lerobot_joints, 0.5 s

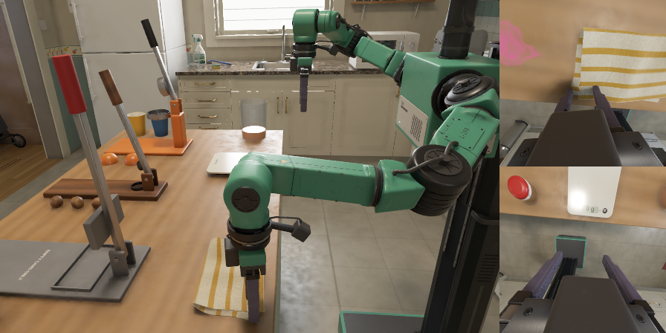R joints 114 50 -85 119 115 -102 73, 399 -132 220, 0 0 -100, 0 -100 0, 80. L joints 56 56 -45 66 68 -96 13, 500 465 14, 0 -2 -100, 20 -98 2, 39. Torso joints 777. Camera 445 932 485, 10 -91 -41, -99 -10 -2
{"right_j1.pos": 114.2, "right_j2.pos": 49.6, "right_j3.pos": -85.0, "right_j4.pos": 118.8, "right_j5.pos": 115.5, "right_j6.pos": -102.4, "right_j7.pos": 72.7, "right_grip.pos": 100, "left_j1.pos": 55.8, "left_j2.pos": 55.8, "left_j3.pos": -45.2, "left_j4.pos": 65.8, "left_j5.pos": 68.1, "left_j6.pos": -95.6, "left_j7.pos": 13.2, "left_grip.pos": 49, "t1.pos": 777.5}

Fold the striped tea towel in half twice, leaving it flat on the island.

{"right_j1.pos": 114.2, "right_j2.pos": 49.4, "right_j3.pos": -85.0, "right_j4.pos": 118.7, "right_j5.pos": 115.5, "right_j6.pos": -102.4, "right_j7.pos": 72.8, "right_grip.pos": 100, "left_j1.pos": 56.0, "left_j2.pos": 55.9, "left_j3.pos": -45.3, "left_j4.pos": 64.0, "left_j5.pos": 67.8, "left_j6.pos": -95.1, "left_j7.pos": 11.6, "left_grip.pos": 31, "t1.pos": 777.3}
